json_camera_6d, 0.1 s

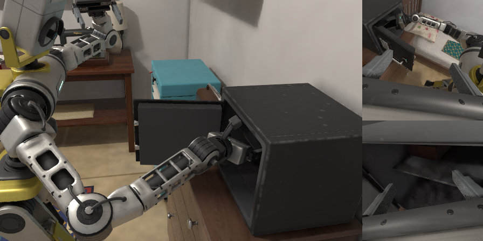R 185 68 901, 64 -4 77, 73 35 -58, 110. L -251 -313 972, 43 81 -40, -87 25 -43, 110. Camera 661, 3 -88 -47
{"right": {"position": [0.185, 0.068, 0.901], "rotation": [0.244, -0.936, -0.255, 0.732, 0.350, -0.584], "gripper": 0.110}, "left": {"position": [-0.251, -0.313, 0.972], "rotation": [0.249, -0.530, -0.811, -0.870, 0.246, -0.428], "gripper": 0.110}}

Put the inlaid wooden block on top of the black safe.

{"right": {"position": [0.212, 0.059, 0.911], "rotation": [0.164, -0.936, -0.311, 0.779, 0.316, -0.542], "gripper": 0.110}, "left": {"position": [-0.251, -0.313, 0.972], "rotation": [0.249, -0.530, -0.810, -0.870, 0.246, -0.428], "gripper": 0.110}}
